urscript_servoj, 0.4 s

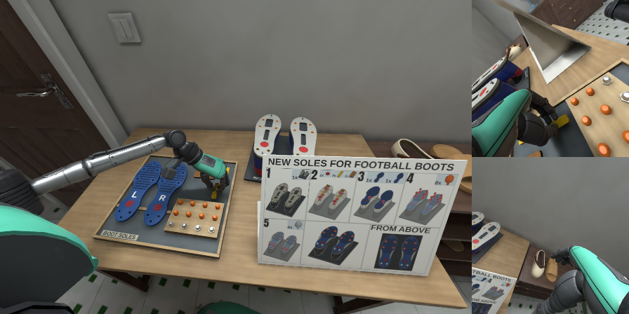R joints -2 128 36 88 117 -77 21, 481 -335 551, 0 0 -100, 100 0 0, 96, tips 15 -12 123, 21 106 124, 4 106 125, -13 107 122, -28 104 102. L joints 39 63 -48 100 95 -60 -58, 441 234 44, -1 2 -100, -22 97 2, 3, tips 15 -37 124, 24 -55 124, 6 -56 125, -9 -41 57, -21 -40 52. Torso joints 259. Base. Head 20 39. Camera 128 29 555, 66 27 -71, 34 -94 -4
servoj([-0.0298, 2.2383, 0.6365, 1.5405, 2.0489, -1.3475, 0.3589]) # right
rq_move(0) # right
set_thumb([0.015, -0.012, 0.123]) # right
set_index([0.021, 0.106, 0.124]) # right
set_middle([0.004, 0.106, 0.125]) # right
set_ring([-0.013, 0.107, 0.122]) # right
set_little([-0.028, 0.104, 0.102]) # right
servoj([0.6722, 1.0998, -0.8460, 1.7450, 1.6608, -1.0429, -1.0045]) # left
rq_move(246) # left
set_thumb([0.015, -0.037, 0.124]) # left
set_index([0.024, -0.055, 0.124]) # left
set_middle([0.006, -0.056, 0.125]) # left
set_ring([-0.009, -0.041, 0.057]) # left
set_little([-0.021, -0.040, 0.052]) # left
set_torso([0.259])
set_base([0.000, 0.000, 0.0000])
set_head([0.3493, 0.6807])

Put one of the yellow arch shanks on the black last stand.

servoj([0.6847, 1.2518, -0.7436, 1.7672, 1.7712, -1.0729, -0.9360]) # left
rq_move(255) # left
set_thumb([0.017, -0.050, 0.119]) # left
set_index([0.023, -0.049, 0.123]) # left
set_middle([0.006, -0.051, 0.123]) # left
set_ring([-0.010, -0.042, 0.057]) # left
set_little([-0.022, -0.042, 0.051]) # left
